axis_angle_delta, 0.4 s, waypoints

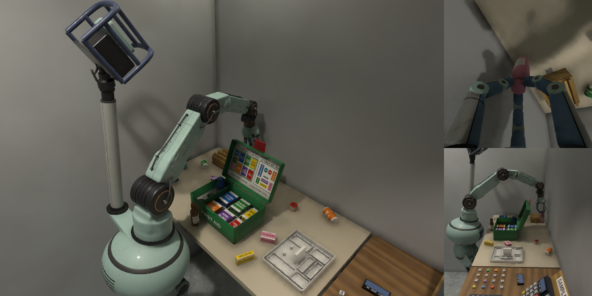R 635 116 161, 18 0 -98, -49 86 -9, 20, tips 0 -17 146, 16 10 146, -16 10 146. Base. Camera -372 -780 962, 57 64 -51, 75 -67 -1

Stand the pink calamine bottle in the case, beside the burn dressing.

position: -3.2 7.6 5.7; rotation: 0.06 0.15 -0.99 6.4; gripper: 0.5; thumb: 0.0 1.3 -0.6; index: -1.6 -1.0 -0.9; middle: 1.5 -0.9 -0.9
base: 0.0 0.0 0.0
